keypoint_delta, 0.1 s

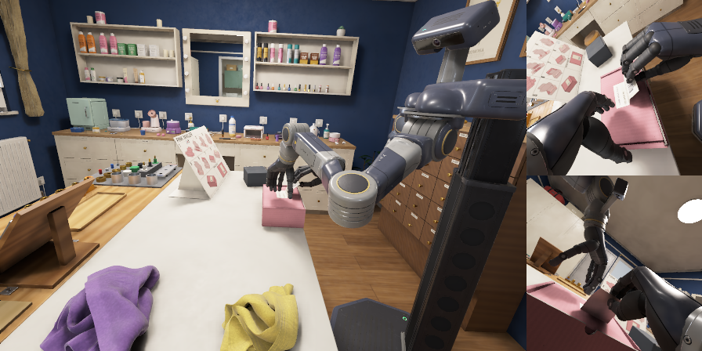R 148 326 910, -88 47 1, -47 -88 1, 0, tips 16 44 122, 20 55 124, 4 56 125, -13 63 121, -27 53 109. L 89 330 821, 4 99 -13, 32 -14 -94, 90, tips 15 6 124, 21 -99 125, 4 -100 125, -12 -100 122, -28 -99 105. Base. Camera 1251, 1 32 95, 100 -5 0

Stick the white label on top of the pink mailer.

R491494500500500501500500501t500507497i500494497m500498499r500500500l500500500 L510499484498501504501500496t500500500i500500500m500500500r500500500l500499499 B500500500
